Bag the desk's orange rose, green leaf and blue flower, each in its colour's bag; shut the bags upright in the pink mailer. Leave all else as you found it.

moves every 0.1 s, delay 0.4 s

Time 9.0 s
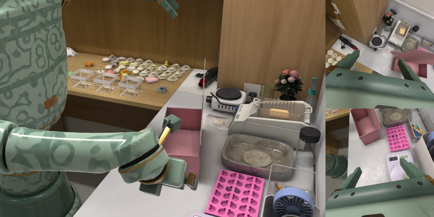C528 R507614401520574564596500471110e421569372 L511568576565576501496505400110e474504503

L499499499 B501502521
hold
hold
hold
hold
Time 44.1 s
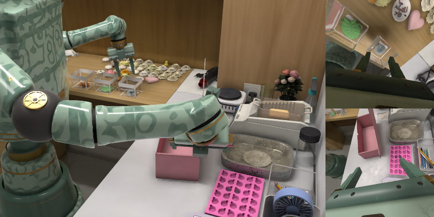C528 R524614428507574567599500489110e448569385 L459644612518598497598482509052e381602592

L492499502501515491500
L493499502501514492500
L495500501500509495500
L498500501
hold
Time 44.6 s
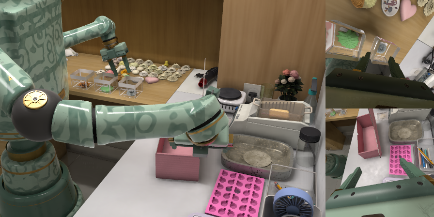C528 R524614428507574567599500489110e448569385 L455644613533594490592466481052e373603584

hold
L502511499500501500470
L505522498e510511490
L506526497e512513487
L506523497e511511489
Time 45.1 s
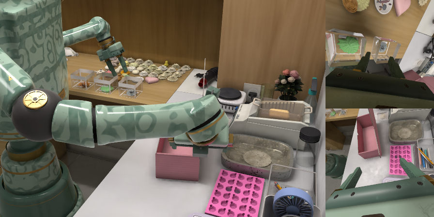C528 R524614428507574567599500489110e448569385 L453643614538591486586459469052e371602582

L504514498
hold
hold
hold
hold
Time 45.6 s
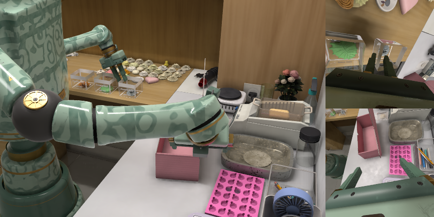C528 R525614428507574567599500489110e448569385 L455654613538591486585459468022e375607578

hold
L499499501
hold
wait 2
L500500500500500500478
hold
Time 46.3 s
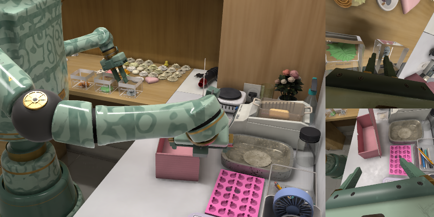C528 R524614428507574567599500489110e448569385 L455655613538591486586459468022e376607578

hold
hold
L504492497
L511480493499499498500
L520473487499498497500
L528473481499497498500e513503507
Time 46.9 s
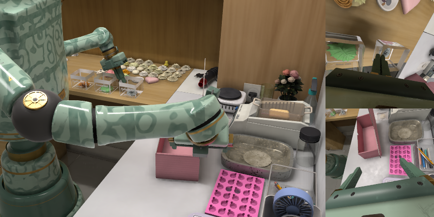C528 R524614428507574567599500489110e448569385 L455655613538591486586459468002e376607578

L535476477499497499500e521506507
L539480475500496500500e527506509
L540481474500496500500e531506509
L540482473500496499500e534506508
L539482471500497499500e536505507
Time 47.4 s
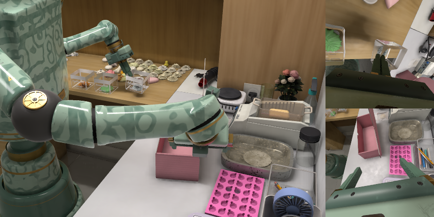C528 R524614428507574567599500489110e448569385 L466644606541590486585456472002e378607581

L538482469500497500500e539505504
L535483467499496500500e539504500
L533484464499496499500e538504495
L529484461500497499500e536504490
L526485458500497499500e535504486
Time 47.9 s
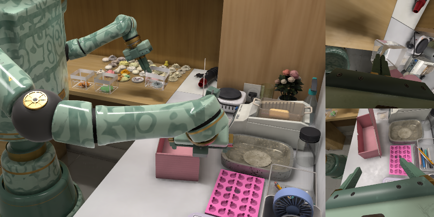C528 R524614428507574567599500489110e448569385 L487634591542590490587457477002e395610585

L523486456499497499500e533504481
L520487454499498499500e531503477
L517488453499498499500e529503473
L514490452499498500500e526503470
L511492450500498500500e522502467
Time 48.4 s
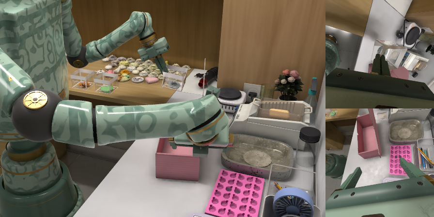C528 R524614428507574567599500489110e448569385 L504626570543590493588456483002e416612582

L507493449500499499500e516501466
L502495449
L498498449499499500500
L497499449
L497498448
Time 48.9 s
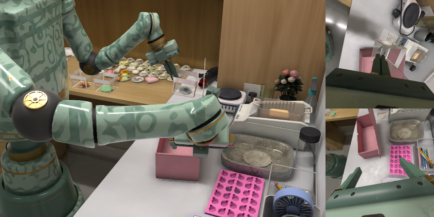C528 R525614428507574567599500489110e448569385 L512621544544590494589455487002e431614567

L497498448500500499500
L497498449
L496499449
L497499449499499500500
L497500450
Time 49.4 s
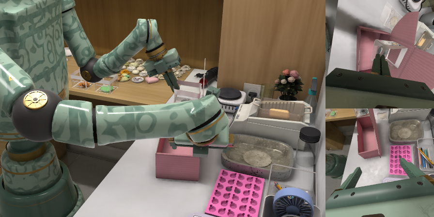C528 R524614428507574567599500489110e448569385 L512620516544589494589455488002e436614549

L496501451
L496506458
L496512468
L498512480
L499507492
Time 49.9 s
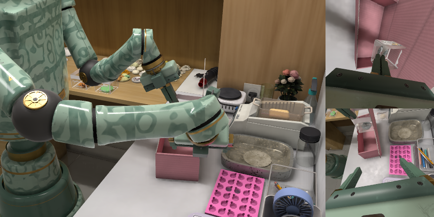C528 R524614428507574567599500489110e448569385 L511620488545589495589455489002e440610532

hold
hold
hold
hold
L497513502500500501500
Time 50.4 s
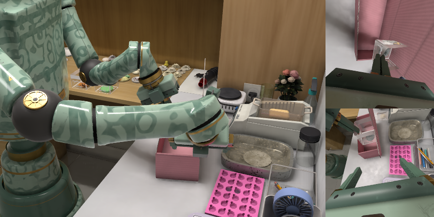C528 R525614428507574567599500489110e448569385 L510625476545589494589455489002e441607527

L494527503501499503500
L494533503501499505500
L496532502500500506500
L498532501500500507500
L499530500501500506500
L499526500501500505500
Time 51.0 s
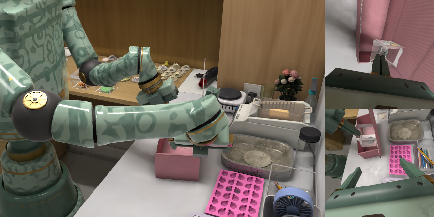C528 R524614428507574567599500489110e448569385 L509631476543590495590457489002e441608529

L499522500500500503500
L499519500499500502500
L499516500
L500509500
hold
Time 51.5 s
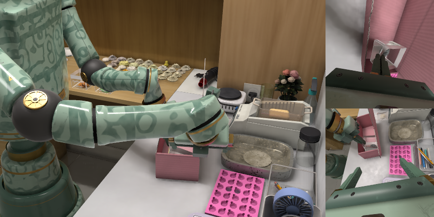C528 R525614428507574567599500489110e448569385 L508648477533594497594467489002e442608531

hold
L499499501
hold
hold
L500500500501500500511
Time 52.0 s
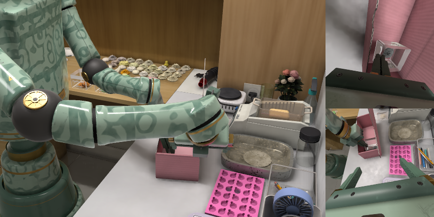C528 R524614428507574567599500489110e448569385 L508655477531595496594469489002e442608532

hold
hold
hold
L499497500
L497485500e500501501
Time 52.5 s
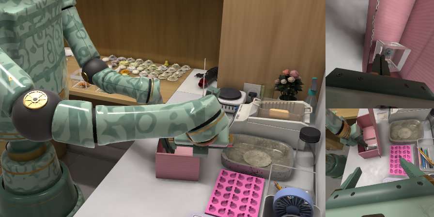C528 R524614428507574567599500489110e448569385 L508655477531595497594469489012e442608532

L494470501
L491459505
L490456512e493502496
L495469529500501500500e497505513
L500487546e495509528
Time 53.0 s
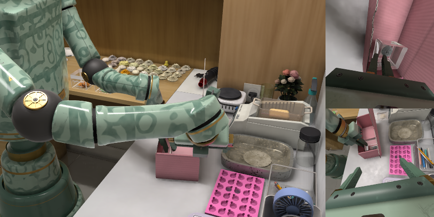C528 R524614428507574567599500489110e448569385 L507650477531595497594469489013e442608532

L503497555500501500500
L503499556500501500500
L503500555
L503501556501501500500
L503501556
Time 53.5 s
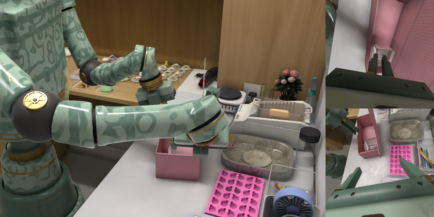C528 R525614428507574567599500489110e448569385 L504635492531595496594468488013e439611536

L503500555500501500500
L503500555500501499500
L501501554500501499500
L496501554500502500500
L490502553500502500500e478493539
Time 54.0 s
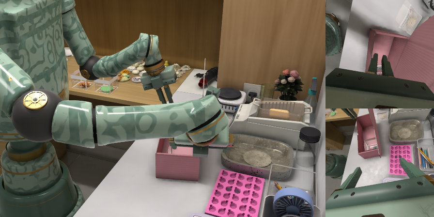C528 R524614428507574567599500489110e448569385 L506635522532595495594468486013e434614556

L483503551500502499500e469493537
L478505550500503498500e463491536
L475505548500503498500e460489533
L473505546500503499500e458487527
L470505544500503499500e456486521
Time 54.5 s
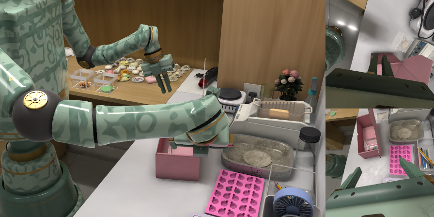C528 R525614428507574567599500489110e448569385 L503635551533594493593467483013e426612579

L468505542500503499500e454486516
L466505540500502499500e454486510
L464505537500502499500e455486503
L462504533500502499500e455487498
L460504532501502500500e457486494
